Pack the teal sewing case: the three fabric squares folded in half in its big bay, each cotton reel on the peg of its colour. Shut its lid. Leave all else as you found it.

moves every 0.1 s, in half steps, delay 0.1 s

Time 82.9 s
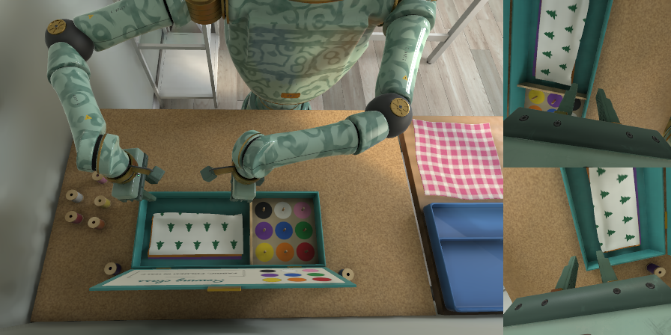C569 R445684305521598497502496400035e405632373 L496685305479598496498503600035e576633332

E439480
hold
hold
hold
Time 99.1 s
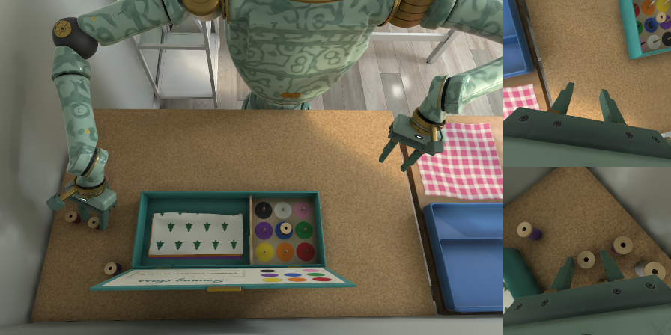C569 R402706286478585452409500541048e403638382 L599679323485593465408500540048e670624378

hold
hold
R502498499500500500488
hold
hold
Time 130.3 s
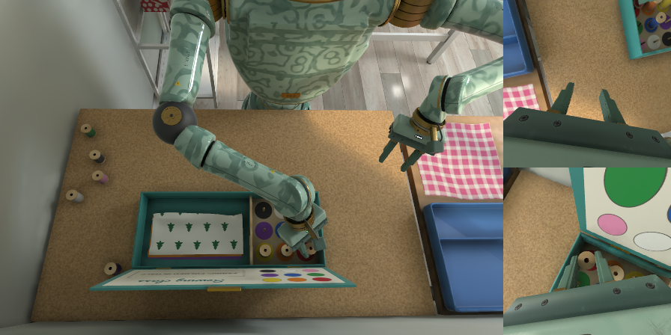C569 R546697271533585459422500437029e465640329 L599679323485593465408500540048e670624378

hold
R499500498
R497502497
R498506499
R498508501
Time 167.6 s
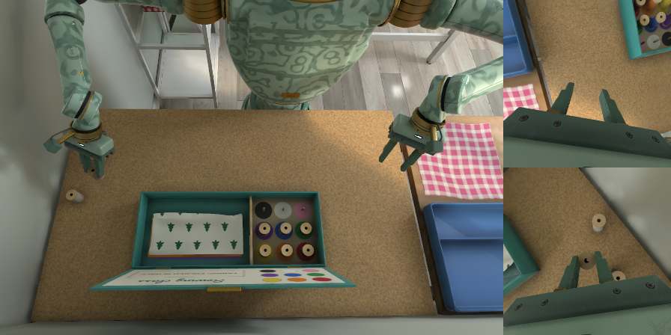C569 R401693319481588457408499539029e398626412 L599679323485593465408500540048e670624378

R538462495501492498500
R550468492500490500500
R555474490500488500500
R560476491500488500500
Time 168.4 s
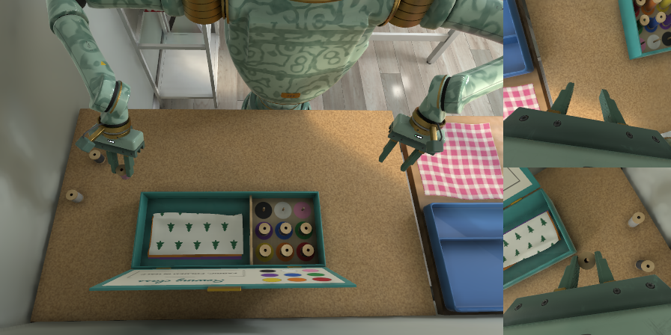C569 R430684315490588454402499521029e398625402 L599679323485593465408500540048e670624378

R604498487499480498500
R604500487500482500500
R602500487500482500500e517500416
R604498487499482498500
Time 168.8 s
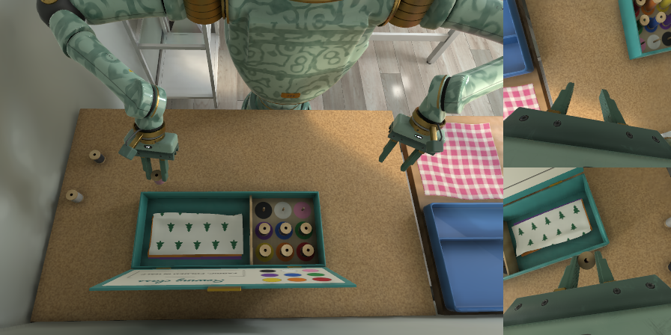C569 R452684312496588453400499507029e400626385 L599679323485593465408500540048e670624378

R604498485499482498500
R602500487502482499500
R602498487500482500500
R604500487500482500500
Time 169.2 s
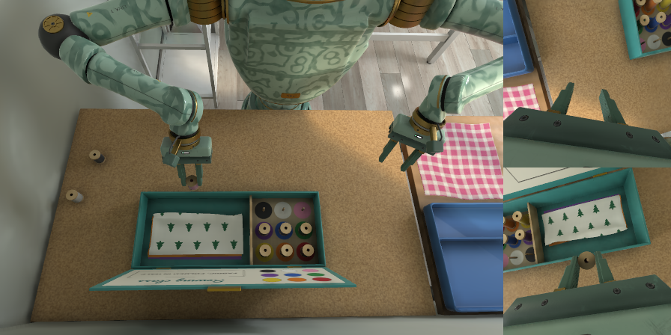C569 R475684309502588453400499494029e408626366 L599679323485593465408500540048e670624378

R602500487499482498500
R602498487499482498500e561500424
R602498487499482498500e570496426
R602498487500482500500
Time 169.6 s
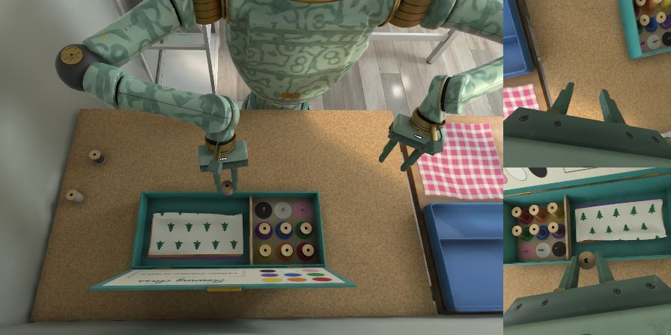C569 R497684306509588454402500480029e422626348 L599679323485593465408500540048e670624378

R602500487500482500500
R602498487499480498500
R602498487499480498500
R598500486500482500500
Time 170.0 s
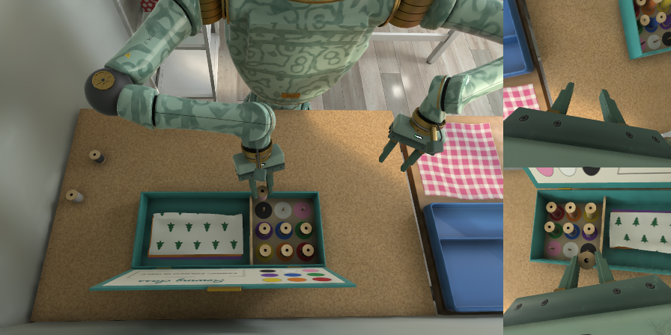C569 R520684303515589456406500467029e440627335 L599679323485593465408500540048e670624378

R584506488498486501500
R568514491498488499500
R559516494499490498500
R554518493499492498500
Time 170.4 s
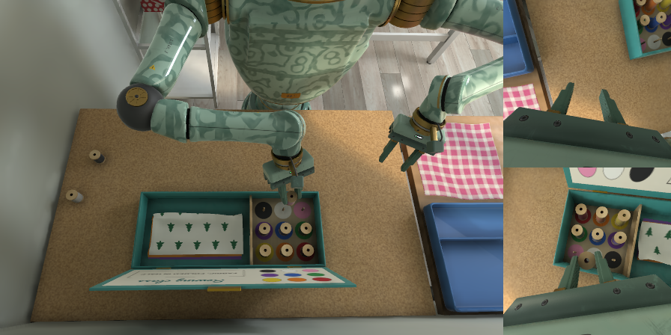C569 R536687301519589458409500458029e453630330 L599679323485593465408500540048e670624378

R542518494
R529520498
R520520498500498500500
R516520498
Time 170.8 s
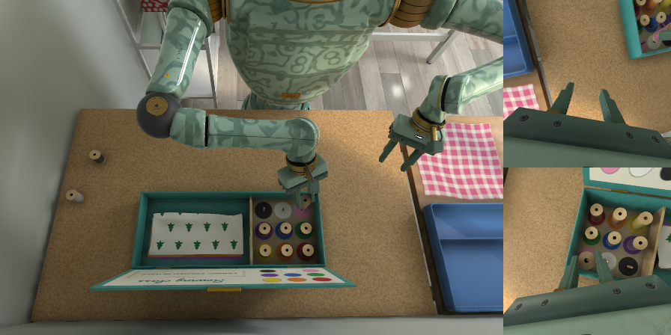C569 R543691300520588458410500456029e460633328 L599679323485593465408500540048e670624378

R510520499
R502518501
R499516502
R499516502
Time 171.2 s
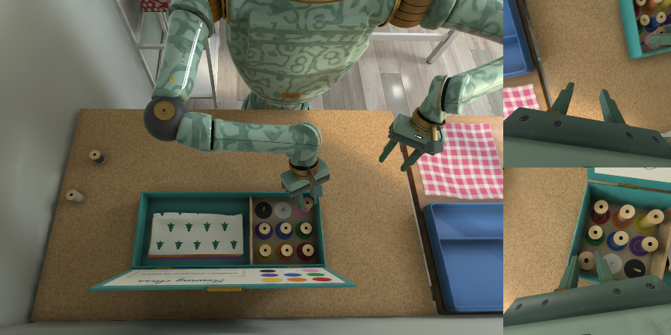C569 R545695300520588458410500456029e462636328 L599679323485593465408500540048e670624378

R500510500
hold
hold
hold
R499502498
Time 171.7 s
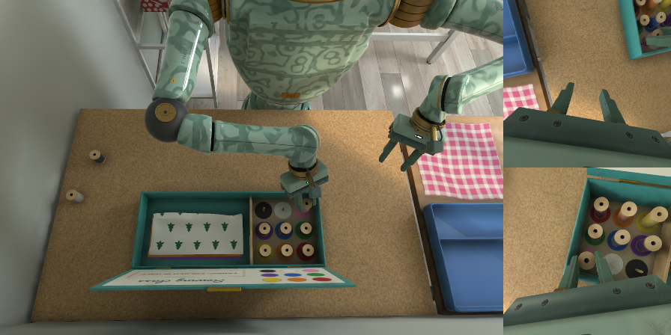C569 R545697300520588458410500456029e462637329 L599679323485593465408500540048e670624378

R501504498
R501508498
R500508500
R501510502
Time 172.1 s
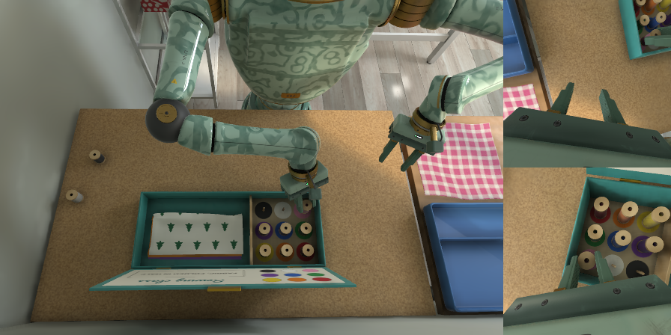C569 R545698299520588458410500456029e462638329 L599679323485593465408500540048e670624378

R501510502
R501510502
R501512502
R498512501e502500499
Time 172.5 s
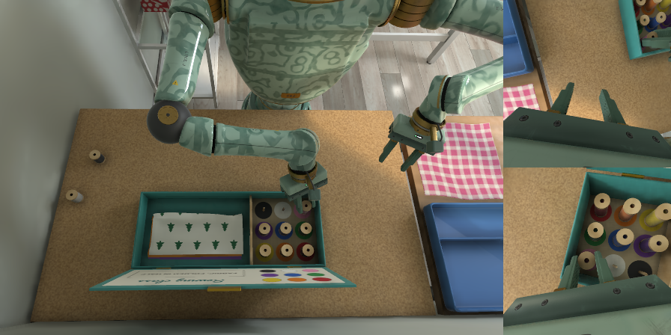C569 R545701299520588458410500456029e463640329 L599679323485593465408500540048e670624378

R498512501
R500510500
R501510502
hold
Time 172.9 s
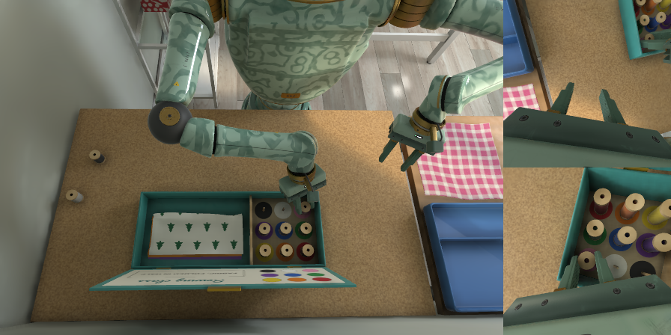C569 R545703299520588458410500456029e463640329 L599679323485593465408500540048e670624378

hold
R500500500
hold
R500500500500500500510
hold
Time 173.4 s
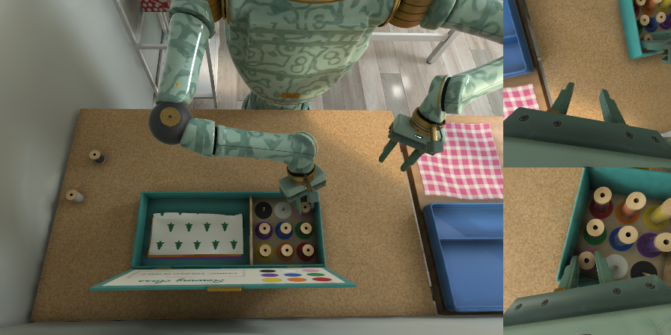C569 R545704299520588458410500456039e463640329 L599679323485593465408500540048e670624378

R499498502
hold
R501496502
R499484504
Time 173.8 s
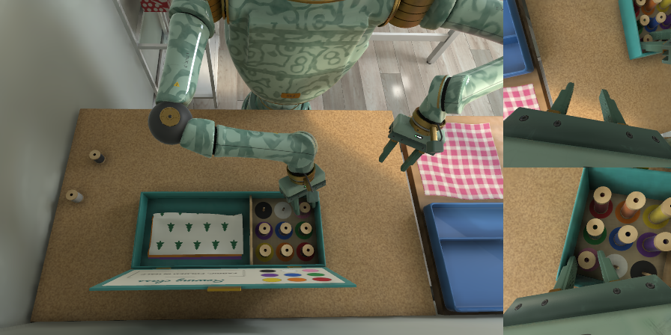C569 R545704299520588458410500456039e463640329 L599679323485593465408500540048e670624378

R496472507500500500497
R494466508
R496468509
R497478505
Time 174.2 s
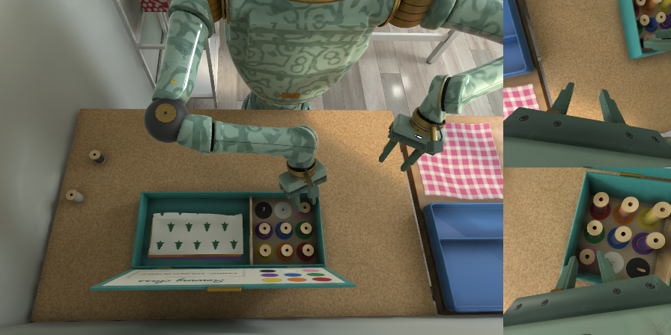C569 R544697301520588458410500456036e462636329 L599679323485593465408500540048e670624378

hold
hold
hold
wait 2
R483476507500504500504
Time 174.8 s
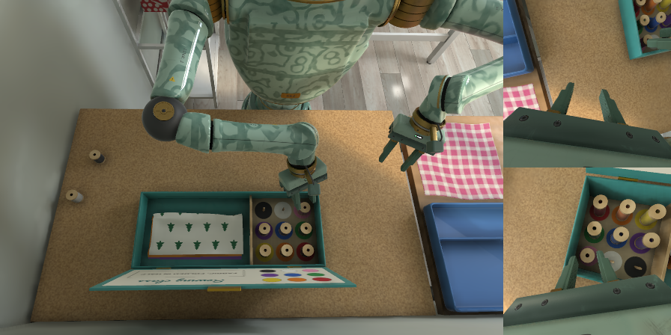C569 R544696301520588458410500456036e461636329 L599679323485593465408500540048e670624378

R468454513500506500508
R461444517498508501500
R457450517500508500509
R433468507500516500500
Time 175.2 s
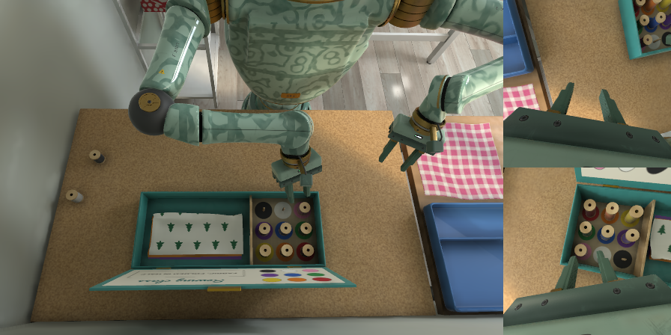C569 R536686304518588456408500461037e454629330 L599679323485593465409500540048e670624378

R408490497500524500509
R394500493498526501500
R392500494498526501500
R394500493498528501500
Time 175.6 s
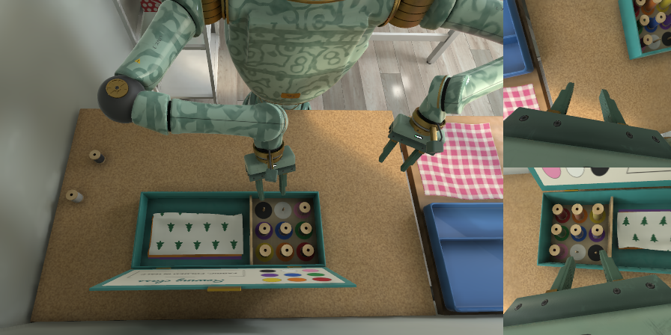C569 R515685303510588453402500478046e438628337 L599679323485593465409500540048e670624378

R394500493499528502500
R394502493499528502500
R394500493500528500503e436492554
R394500493500526500500e441490556
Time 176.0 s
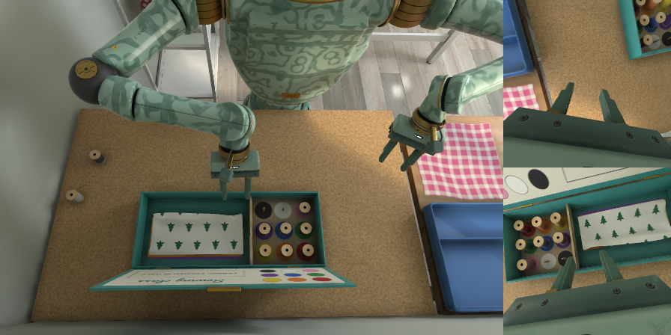C569 R492685301500587451400499499047e423627348 L599679323485593465409500540048e670624378

R394500493499526502500
R394502495499528502500
R393502496498528501500
R393500496498526501500
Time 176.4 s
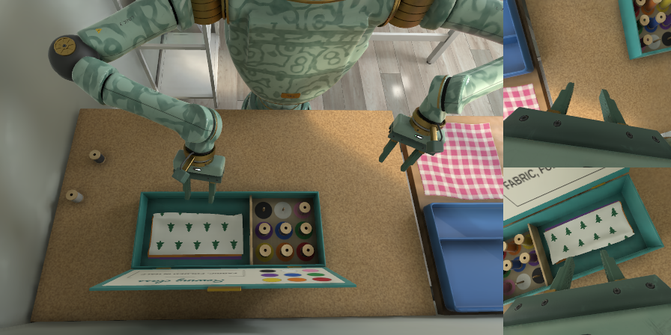C569 R468686299490587452402499520049e411627361 L599679323485593465409500540048e670624378

R394500495499526502500
R397502503499528502500
R399504512498528501500
R399506517498528501500
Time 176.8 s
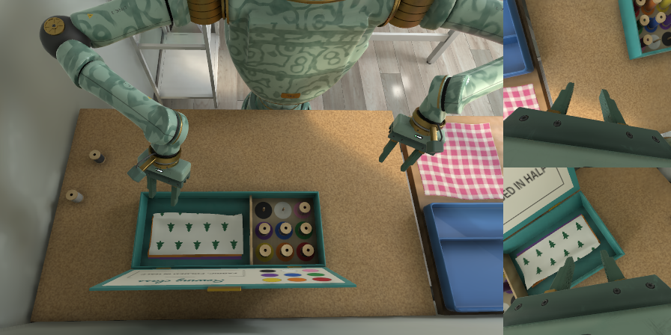C569 R446686300480586454408499539049e404627374 L599680323485593465409500540048e670624378

R399506517499528502500
R401506516499528502500
R401506516498528501500
R401506518498526501500
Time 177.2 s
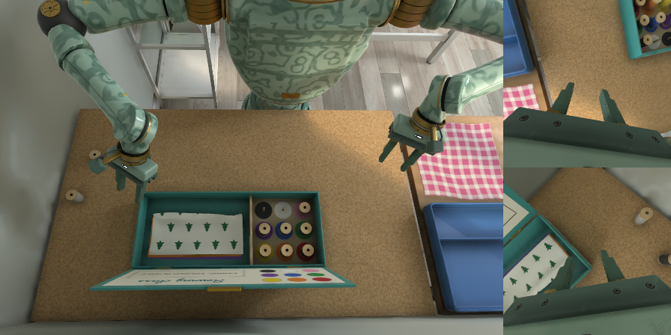C569 R424688303470586458418499557049e400627386 L599679323485593465409500540048e670624378

R401506518498526501500
R401506518499528502500
R405506517499528502500
R416512512498522501500
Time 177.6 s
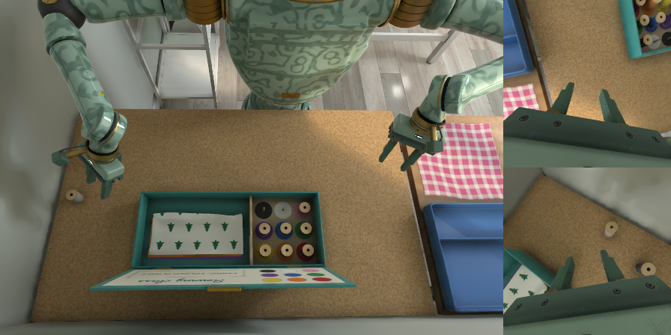C569 R402689307462585464431500573049e399627393 L599679323485593465408500540048e670624378

R429518508500516500500
R435520506500514500500
R441518504499514502500
R464510504
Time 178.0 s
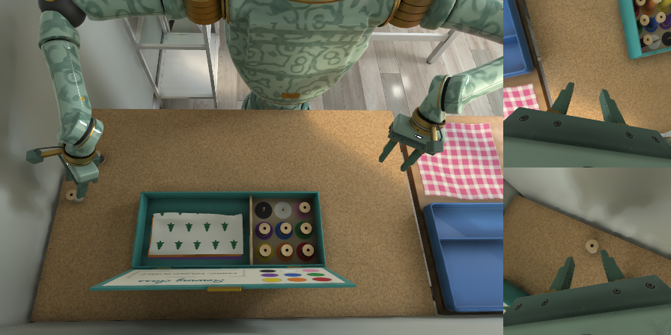C569 R388694308458585469440500580049e399627394 L599679323485593465408500540048e670624378

R488502501500504500500
hold
hold
R497514497
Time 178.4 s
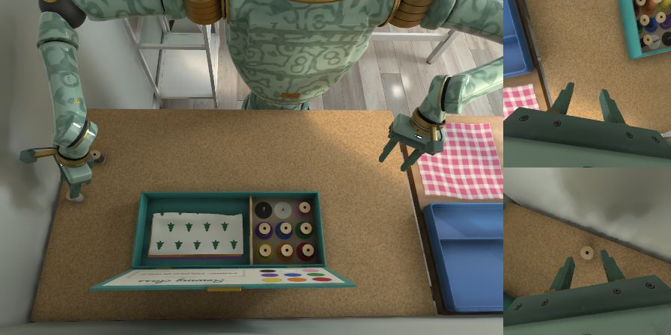C569 R386694308457585469442500581049e399627394 L599679323485593465408500540048e670624378

R492530494
R490536493
R488534493
R490528495
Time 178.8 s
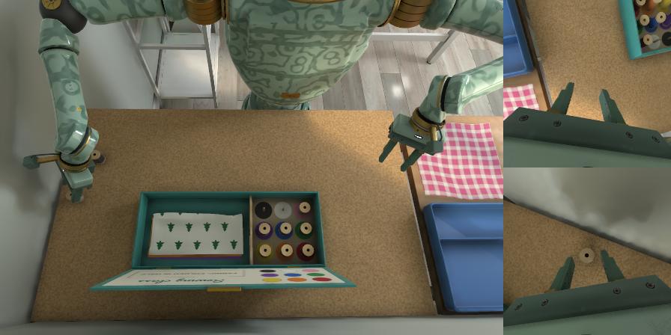C569 R384701306457585470442500581049e399628391 L599679323485593465409500540048e670624378

R494520495
R495518497
R495516497
hold
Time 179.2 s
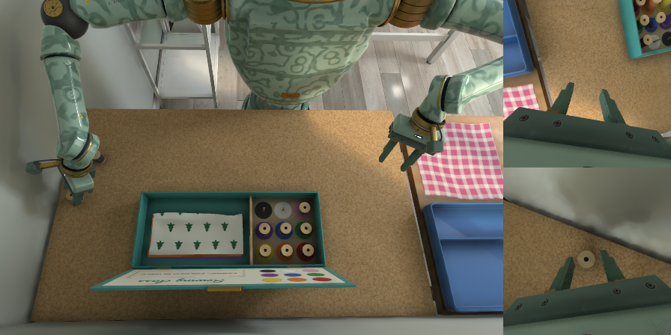C569 R383706305457585469442500581049e400630389 L599679323485593465408500540048e670624378

R500502500
hold
R500498500500498500488
hold
hold
